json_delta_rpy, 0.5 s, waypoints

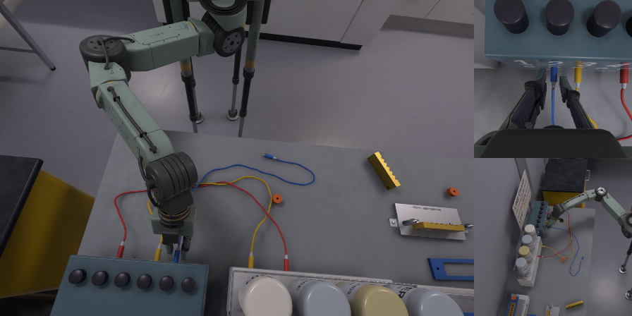R 839 -182 80, 42 -12 -90, -20 -98 4, 23. Base. Camera 887 -87 697, -39 12 -91, 14 99 7

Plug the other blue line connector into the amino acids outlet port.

{"arm": {"position": {"x": -42.4, "y": 39.7, "z": 38.6}, "rotation": {"roll": -15.0, "pitch": 3.7, "yaw": 24.1}}, "base": {"forward": 0.2, "left": 0.0, "turn_left": 0.0}}
